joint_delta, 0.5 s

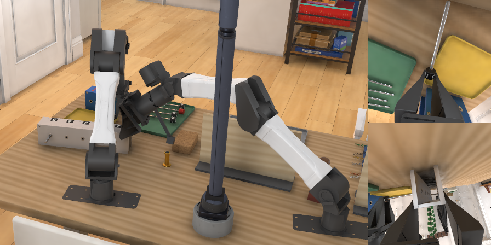R joints 62 61 40 30 67 -19, 320 302 858, -2 80 -60, -100 -3 0, 53. L joints -10 40 68 68 89 -9, 468 378 839, 7 0 -100, -2 100 -1, 19. Camera -1098 -46 1634, 89 11 -45, 15 -99 5

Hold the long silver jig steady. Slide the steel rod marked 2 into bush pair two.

R500500500500500500490 L500481529492518500490
